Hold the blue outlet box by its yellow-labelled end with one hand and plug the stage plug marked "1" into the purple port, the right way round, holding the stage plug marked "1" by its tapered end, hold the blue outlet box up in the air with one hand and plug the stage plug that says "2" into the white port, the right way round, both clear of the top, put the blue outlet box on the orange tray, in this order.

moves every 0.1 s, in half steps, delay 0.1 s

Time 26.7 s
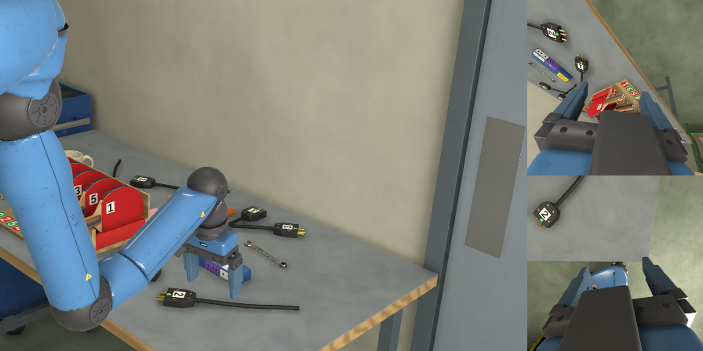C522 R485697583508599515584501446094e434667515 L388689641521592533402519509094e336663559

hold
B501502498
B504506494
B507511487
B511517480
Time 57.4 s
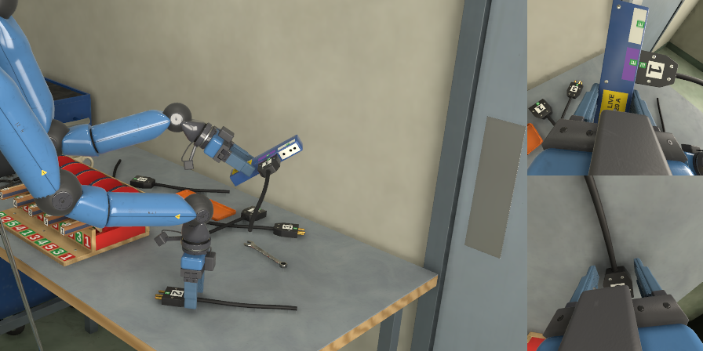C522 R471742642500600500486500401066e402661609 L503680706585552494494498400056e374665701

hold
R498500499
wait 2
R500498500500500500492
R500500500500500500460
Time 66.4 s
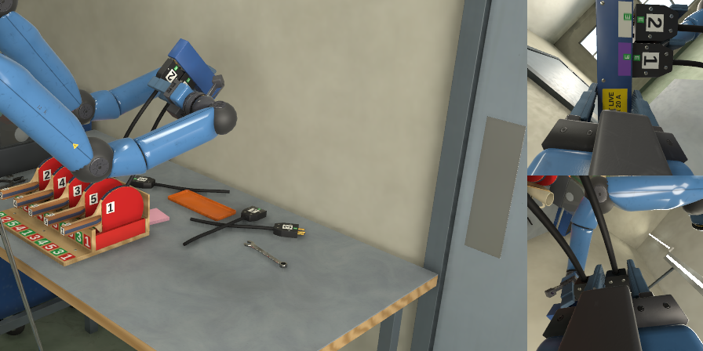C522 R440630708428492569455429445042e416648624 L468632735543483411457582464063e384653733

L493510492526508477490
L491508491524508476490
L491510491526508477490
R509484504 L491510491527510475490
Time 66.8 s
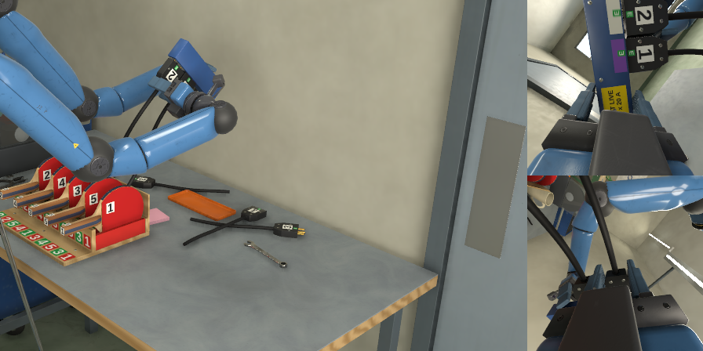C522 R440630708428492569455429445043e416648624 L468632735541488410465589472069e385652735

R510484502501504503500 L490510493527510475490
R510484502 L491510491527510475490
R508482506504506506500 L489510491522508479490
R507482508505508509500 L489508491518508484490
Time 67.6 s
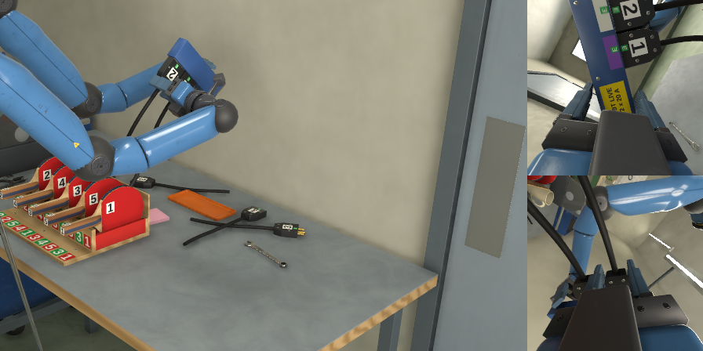C522 R441629708428492569455430445042e416648625 L468633736539493408473594481077e387649737

R509482509
R510480507503504503500
R511480505 L487508485515508485500
hold
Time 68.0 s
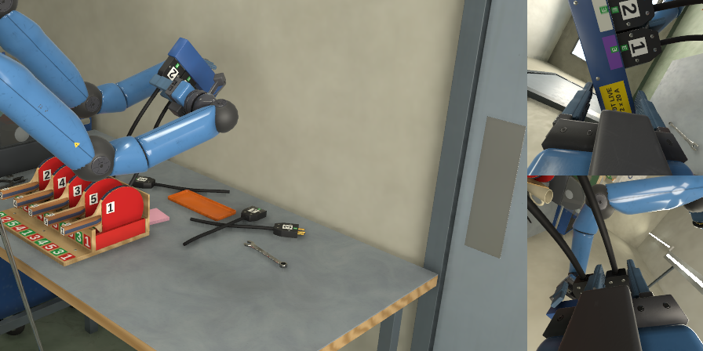C522 R441629709429492570455430445042e416648625 L469633736539493408472594481078e387649737

L489510486
hold
hold
R508484506
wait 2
R506486505 L487506485509506495500
R505488502504504502500 L488504483500504504500
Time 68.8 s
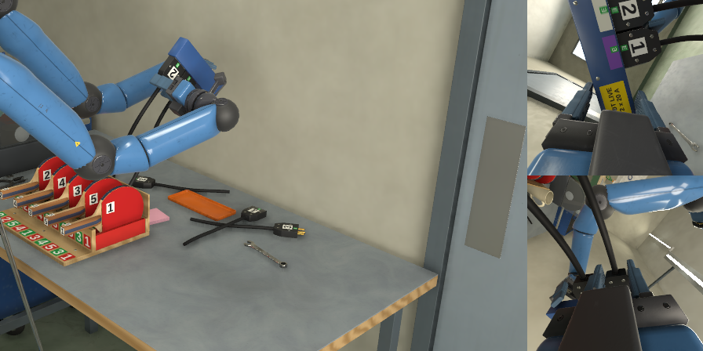C522 R441629709428492569455429445042e417647625 L469633736539492408472594480078e387649737

R505492504 L490500484493504510500
R503492503 L490498484490504513490
R503494503 L491498485490502513490
R503494503 L492500488491502511460
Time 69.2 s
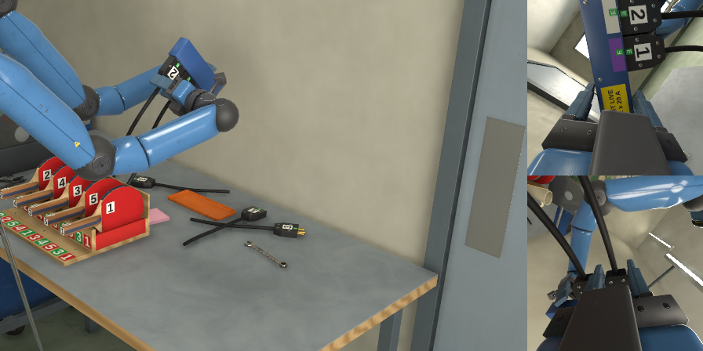C522 R441628709429491570456429446042e416648625 L468632735541488410463588471070e385651735

R501496503 L493498490491502511460
L493496490488502512490
R500496500 L495494491488500512490
R498496499503500499500 L496494494490500513490
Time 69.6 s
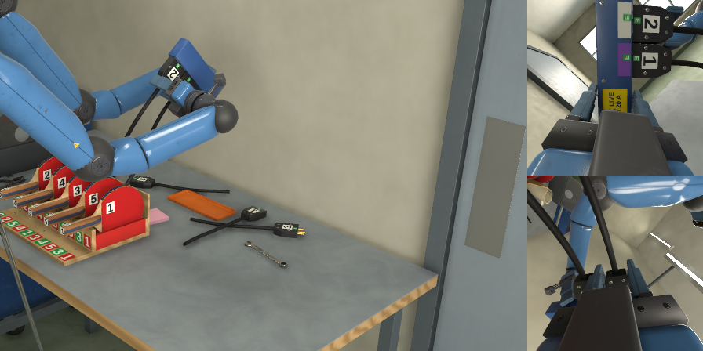C522 R441629709429491570455429445042e416648625 L468631734544482412453579461062e383654733

R496498498501498498500 L497492497491500511490
R495500498 L499492497489500510490
R495502498 L500492500492500507490
R495502498498498499500 L500494500497500503490
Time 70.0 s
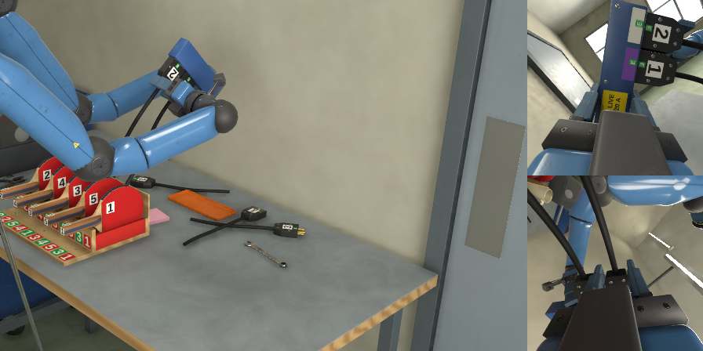C522 R441629709429491570455430445042e416648625 L468630734546478414446570453056e382655731

L502494501497500501490
R496502498498498499510 L502494501497500501490
R498500499500500500505 L500496500
L498498499500500500500
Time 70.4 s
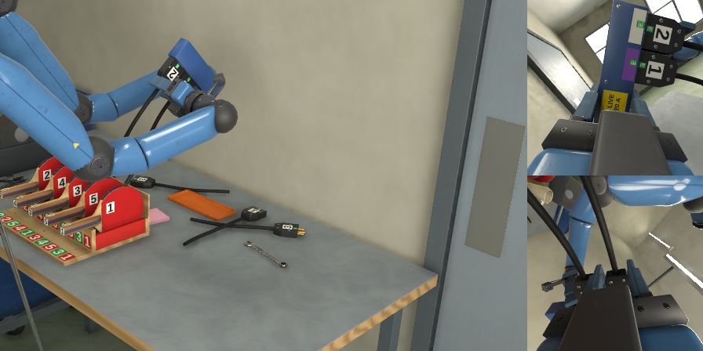C522 R440629709429491570455430445042e416648625 L468630734546479414446570454056e382655731

hold
L496496498
hold
L498496499496500500500
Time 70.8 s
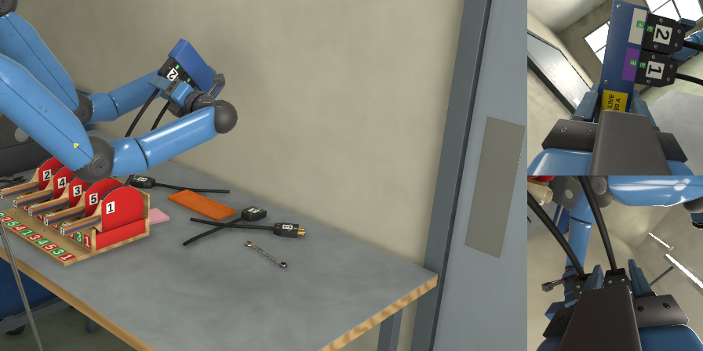C522 R440629709429491570455430445047e416648625 L468631734546479413446571455056e382655732

hold
hold
hold
R504500491 L499496497497500503500
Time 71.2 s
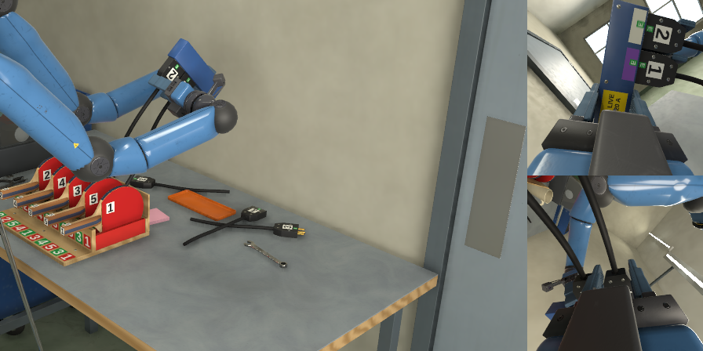C522 R440629709429491570455430445047e416648625 L468631734546479414446571454056e382655731

R512504479
R525512465499500497500
R534520454497502497500
R535532452493506490500 L500498500
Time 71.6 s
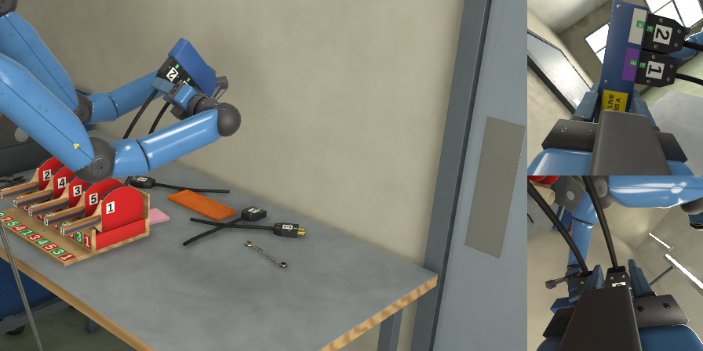C522 R444631704429492570454430445047e417648623 L467630734546479414446570454056e382655731

R530544458488508483500 L500500500498498504500
R522548470484510477500 L505510502500496511500
R516550479481512474533 L510522507501496518500
R515552481480512476500 L513534515505494524500
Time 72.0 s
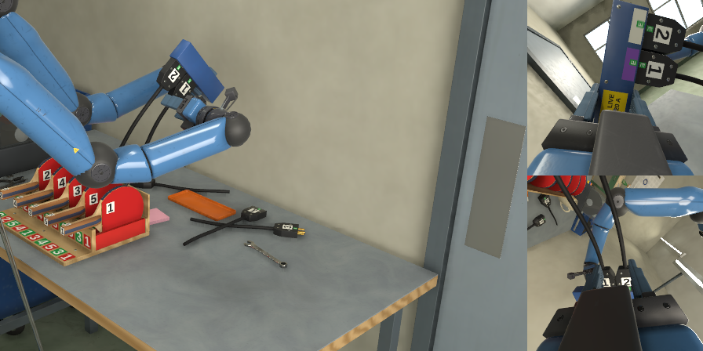C522 R451640696433506574443432454047e419649618 L468632734548481414444569454056e382655731

R519550478480512476500 L516544518506492531500
R524550476480514476500 L517548521507490534500
R526548472480514476500 L515550520507490534500
R526546468478514475500 L512550523507490534500
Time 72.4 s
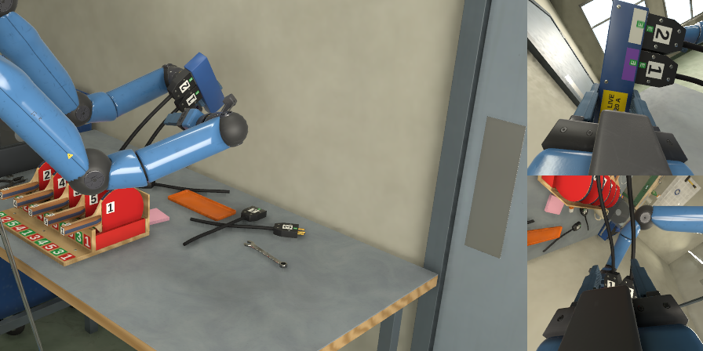C522 R455651691444529578427438471063e416652614 L472642738555497417433558454056e382655733

R526546466478514477500 L510548526505488533500
R527542464478514477500 L507548527505488533500
R528540462477514479500 L505550528505488533500
R530538457477514479500 L501548531505486533500
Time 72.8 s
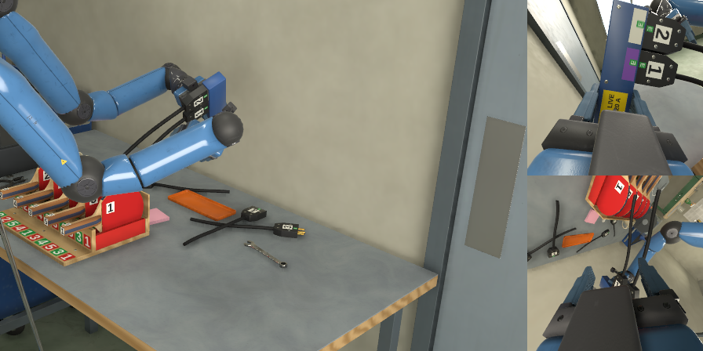C522 R462662684460551576414450489080e414654611 L475654744561518423424543450056e382654734

R532536453477514479500 L499548532506486531500
R530534452478514481500 L496546533506486531500
R531532450478514481500 L495546535506484531500
R531530446476514480500 L493544536507484529500
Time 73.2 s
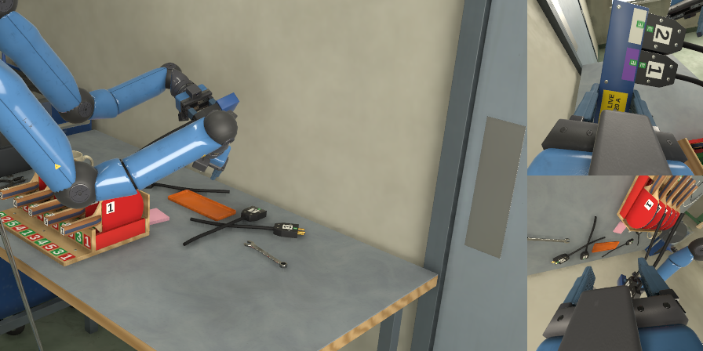C522 R469670674477568569407463506080e411657608 L475666752562538431422527444056e382653736

R531528441476516480500 L490544537507484529500
R530524439476516480500 L487544538507482529500
R528520438475516482500 L485542539507482529500
R525518435475516482500 L482540540507482527500
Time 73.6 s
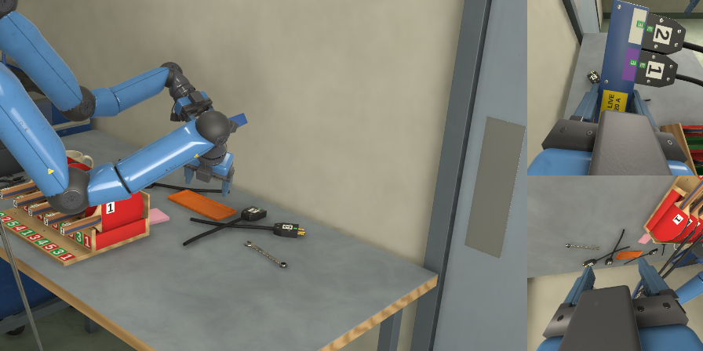C522 R477677661496582557405480522080e408659605 L473677760559557443425513435056e383652737

R524516432475516482500 L479538541507482527500
R521514428474516484500 L477536542507480527500
R520510426473516486500 L476534544508480526500
R518506425473516486500 L474532543508480526500
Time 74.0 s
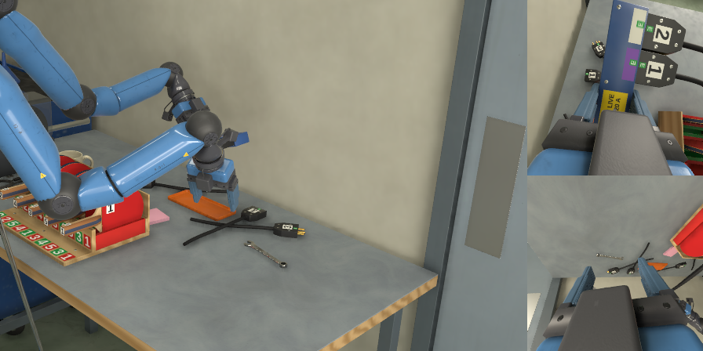C522 R482681646514591540407498536080e404661603 L469687770552574457434502425056e383651738

R514504425474516484500 L471530544508480526500
R510500428473516486500 L470526542510482522500
R507498431476516489500 L470520537509482519500
R503496449484512493500 L477512527504486515500
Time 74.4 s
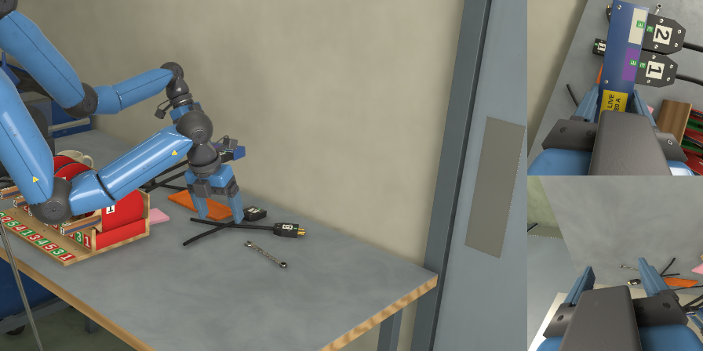C522 R486682630528594519413517546080e401663601 L463695780541586471447498415056e384650739

R501498468489506495500 L486506518503492508500
R500500485 L492500507501496503500
R500500496
hold
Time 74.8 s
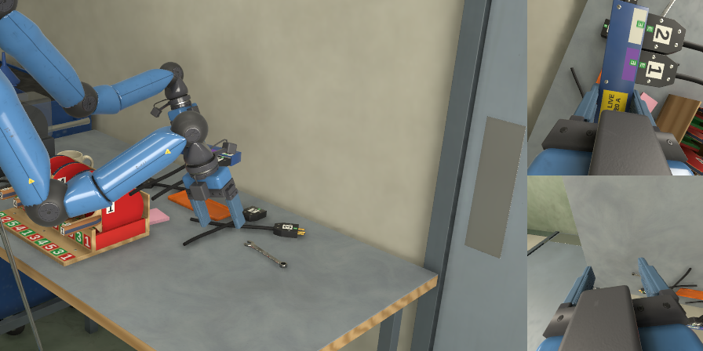C522 R487681622533594509416524549080e399664600 L460698784536591479454497411056e384650739

hold
L498494499497500497500
hold
R498500499 L498498499
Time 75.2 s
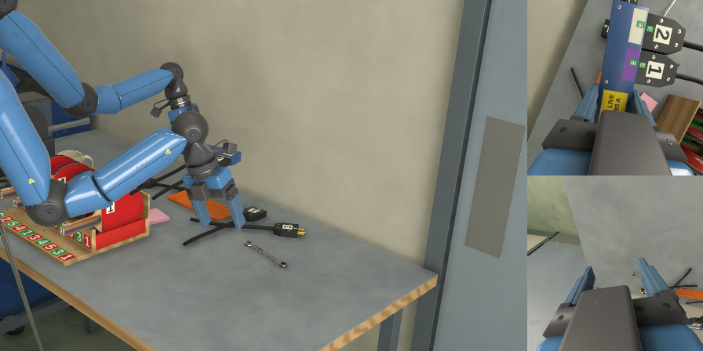C522 R487681622532594509416524549080e399663600 L460698784536591478454497411056e384650739

R498510499e497512501 L499506497e500512500
R498524499e497528501 L499520497e500528500
R498538499e497540501 L499534497e500540500
R500546500e496544500 L498544499e500542500
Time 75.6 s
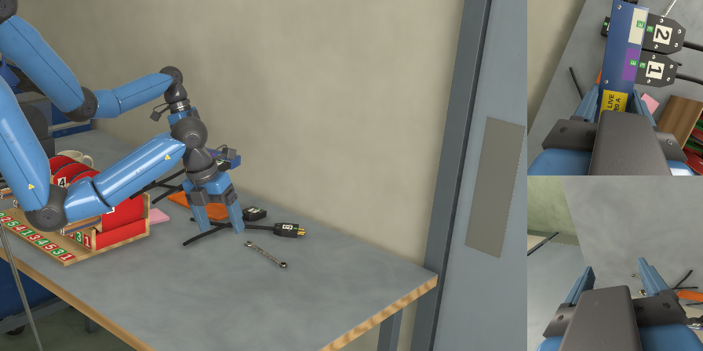C522 R487685622533594509416524549080e399666600 L460702784536591478454497411056e384653739

R500550500e494544499 L498546499e498542499
R499546497e496542500 L498542499e500540500
R499540497e498540499 L498536499e500540500
R498536499e500540500 L498532499e500540500
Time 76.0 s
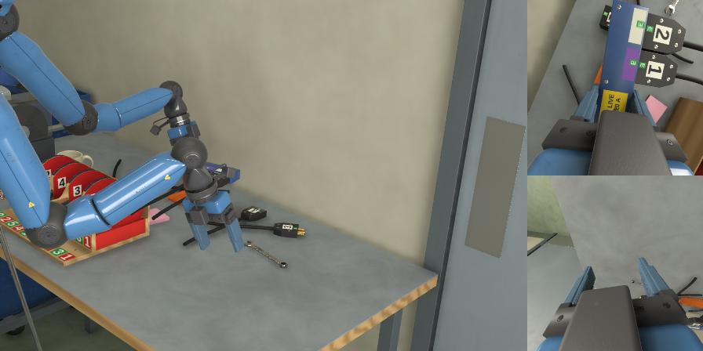C522 R487697622532594509416524549080e398676600 L460713784536591478454497411056e383663739

R498536499e499540502 L498532499e500540500
R498538499e497540501 L500534500e500540500
R498538499e498540499 L500534500e500540500
R498538499e500540500 L499534497e500540500
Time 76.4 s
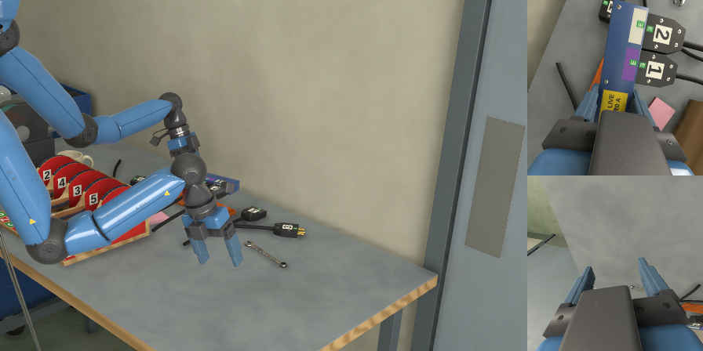C522 R487705622532594509416524549080e399685600 L460722784536591478454497411056e383672739

R499532497e502540501 L499528497e500540500
R499518497e504530502 L498514499e500532500
L498500499
hold
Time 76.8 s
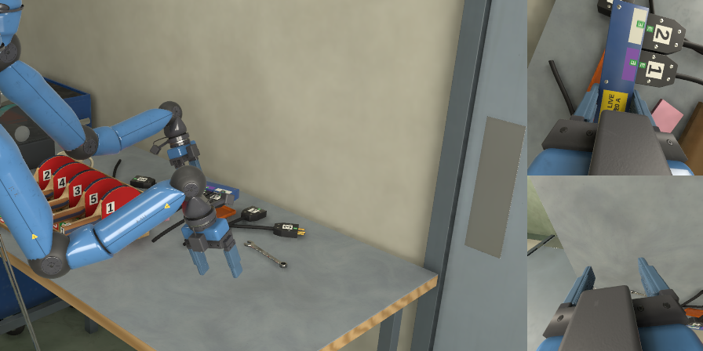C522 R487711622533594509416524549080e399693600 L460728784536591479454497411056e383680739

hold
hold
hold
L497500503497504497500
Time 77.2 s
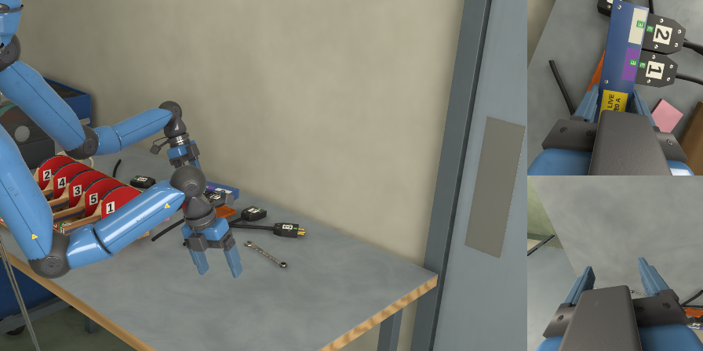C522 R487711622532594509416524549080e399693600 L460727784536591478454497411056e384680739

L495504506497510497500
L492512514498516499500
L490518517498518499500
L491520516499516497500
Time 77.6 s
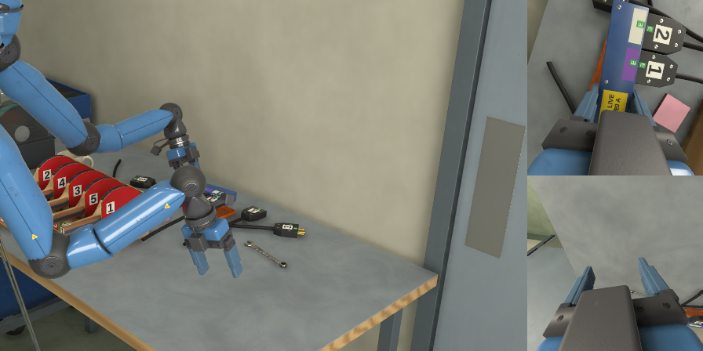C522 R487711622532594509416524549080e399693600 L459730787534591475446497416056e384678741

L495520511499512497500
L496518505
L497516501
L496516498
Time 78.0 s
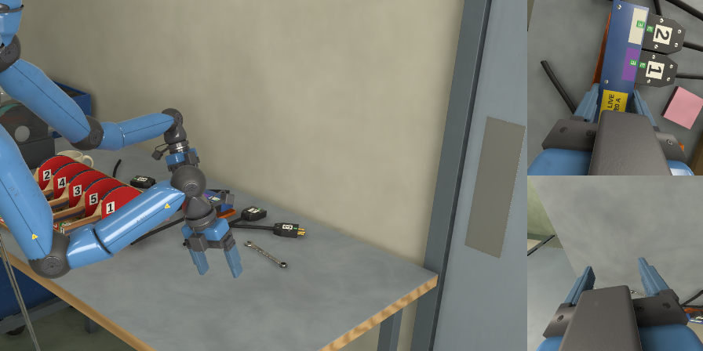C522 R487711622532594509416524549080e399693600 L458736789533590473441498420056e386675745

L498512499
L498508499
L498502499
L498502499
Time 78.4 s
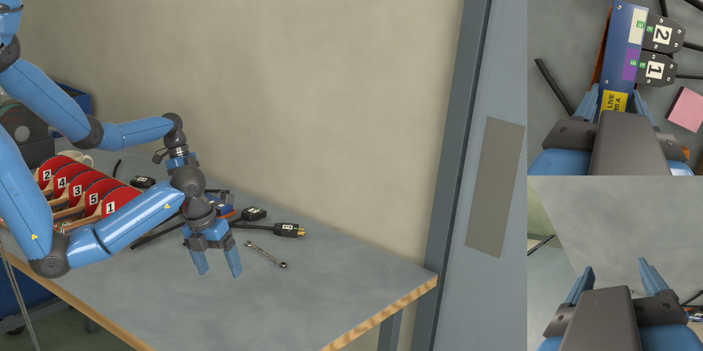C522 R487711622532594509416524549080e399693600 L458739789533591473441498420056e386675745

hold
hold
L499498502496500498500
hold
hold
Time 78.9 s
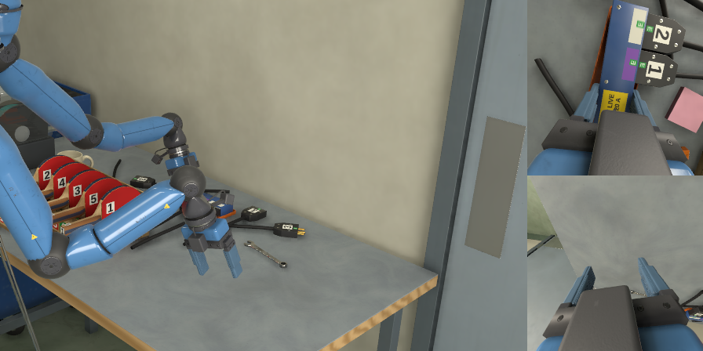C522 R487711621532594509416524549080e399693600 L458739789533590473441498419056e386675745

hold
L501500498500502500510
L501500498500502500508
hold
L498500499
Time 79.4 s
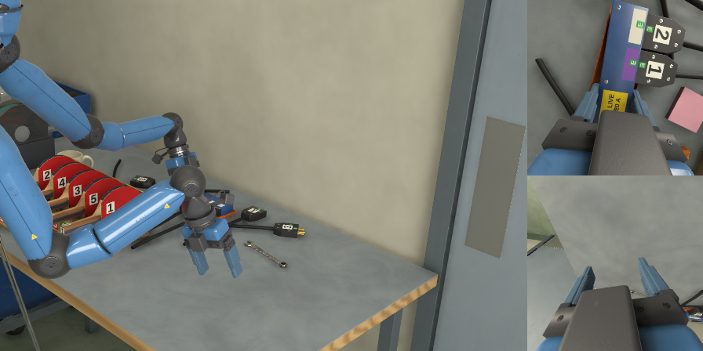C522 R487711622532594509416524549080e399693600 L458739789533591473441498420061e386674745

R500500500
L498490499
L499478497500502500500
L499452497
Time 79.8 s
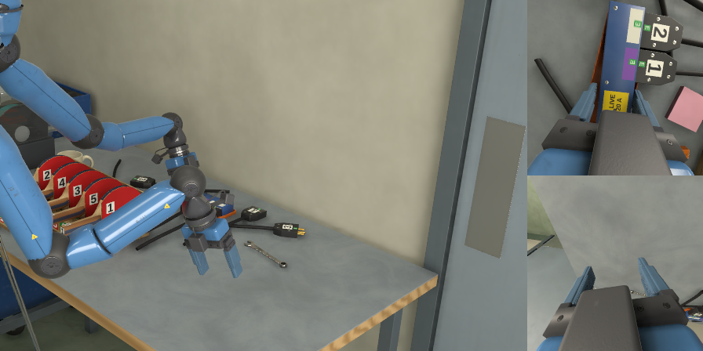C522 R487711622532594509416524549080e399693600 L458738789533590473440498420064e386675745

L499424497500500500516
L500408500
L500408500
L500428500
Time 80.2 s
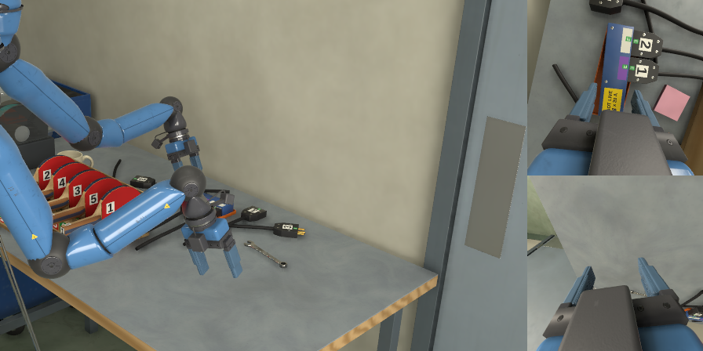C522 R487711622532594509416524549080e399693600 L457723789533591473440498420064e386676744

L500456500
L500478500
hold
hold
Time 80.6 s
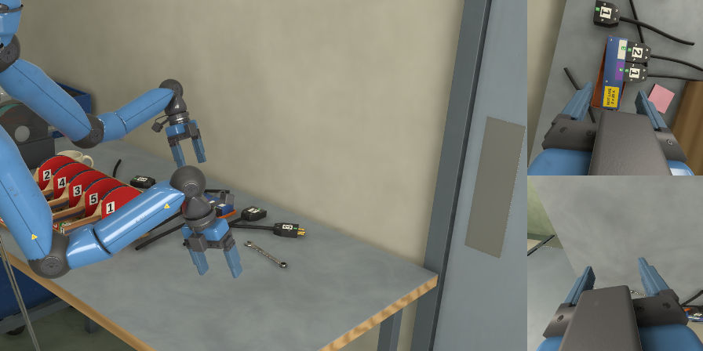C522 R487711622532594509416524549080e399693600 L457712789533590473440498420080e386674746

hold
hold
hold
hold
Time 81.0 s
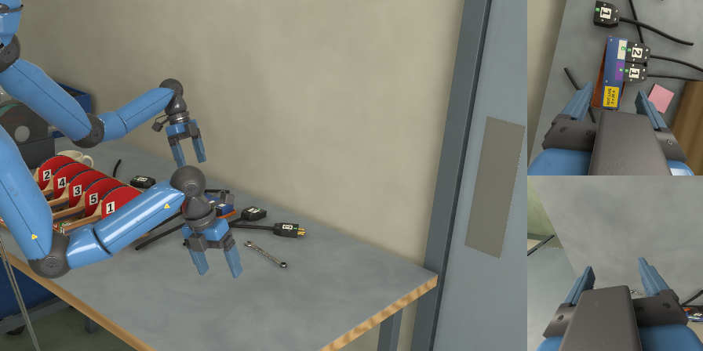C522 R487711622532594509416524549080e399693600 L457712789533590473440498420080e387674746

hold
hold
hold
hold
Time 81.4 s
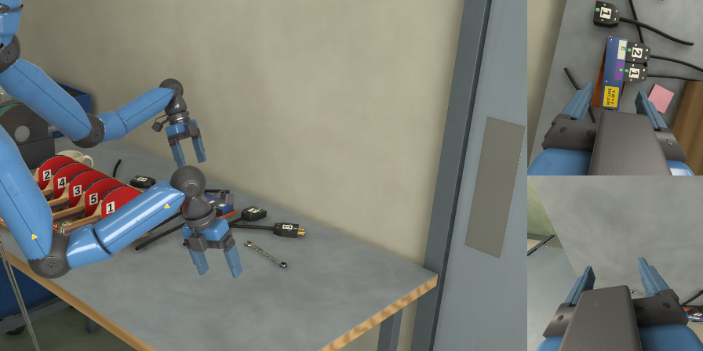C522 R487711622532594509416524549080e399693600 L458712789533590473440498420080e387674746

done
